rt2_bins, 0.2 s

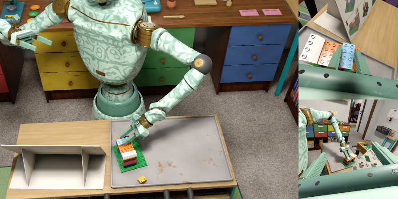R 416 -114 475, -7 99 -11, 91 11 39, 110. L 444 310 107, 57 -52 -63, -67 -74 1, 31. Base. Camera 1378 903 1490, -63 -31 -71, -47 88 2

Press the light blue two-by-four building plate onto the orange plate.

0 128 128 128 128 128 128 0 128 128 126 128 128 128 255 128 128 128
